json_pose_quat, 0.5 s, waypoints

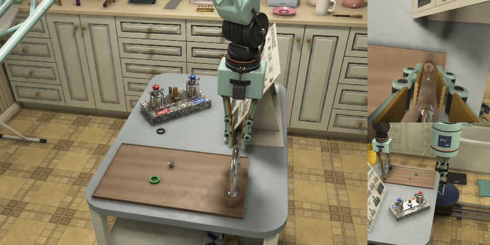R 755 -395 97, -1 0 -100, -1 -100 0, 22. Base. Camera -140 -466 765, 80 21 -56, 23 -97 -3
{"arm": {"position": [0.755, -0.395, 0.097], "rotation": [0.001, -1.000, 0.004, 0.004], "gripper": 0.022}, "base": [0.000, 0.000, 0.000]}

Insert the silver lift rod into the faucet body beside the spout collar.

{"arm": {"position": [0.754, -0.394, 0.092], "rotation": [-0.002, -1.000, 0.004, 0.002], "gripper": 0.000}}
